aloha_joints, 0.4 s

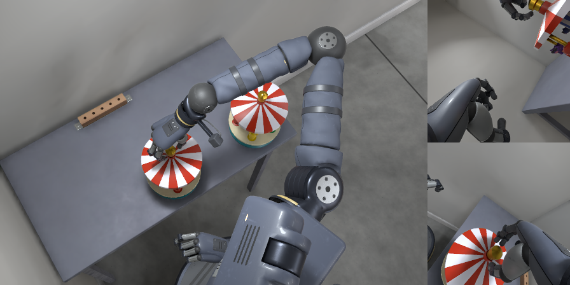R joints 117 57 -119 125 103 -40 -7, 425 -129 1028, 0 0 -100, 38 93 0, 41, tips 14 19 124, 24 74 125, 7 75 125, -10 41 66, -21 39 59. L joints -21 -2 -75 112 -115 -105 57, 240 44 931, 51 61 -60, -63 -21 -75, 25, tips 16 -19 107, 17 -75 107, 6 -43 74, -10 -40 66, -21 -39 59. Torso joints 709. Base. Camera 104 154 2216, 19 -30 -94, -77 -63 4
[-0.372, -0.029, -1.309, 1.961, -2.004, -1.830, 0.988, 0.26, 0.016, -0.019, 0.107, 0.017, -0.075, 0.107, 0.006, -0.043, 0.074, -0.010, -0.040, 0.066, -0.021, -0.039, 0.059, 2.043, 0.999, -2.079, 2.188, 1.789, -0.705, -0.117, 0.42, 0.014, 0.019, 0.124, 0.024, 0.074, 0.125, 0.007, 0.075, 0.125, -0.010, 0.041, 0.066, -0.021, 0.039, 0.059, 0.709, 0.000, 0.000, 0.000]

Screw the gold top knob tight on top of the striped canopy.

[-0.372, -0.029, -1.309, 1.962, -2.004, -1.830, 0.988, 0.26, 0.016, -0.020, 0.107, 0.017, -0.074, 0.107, 0.006, -0.044, 0.074, -0.010, -0.040, 0.066, -0.021, -0.039, 0.059, 1.731, 0.903, -1.735, 1.910, 2.198, -1.129, -1.042, 0.33, 0.015, 0.023, 0.125, 0.024, 0.069, 0.125, 0.007, 0.070, 0.125, -0.010, 0.041, 0.066, -0.021, 0.039, 0.059, 0.709, 0.000, 0.000, 0.000]
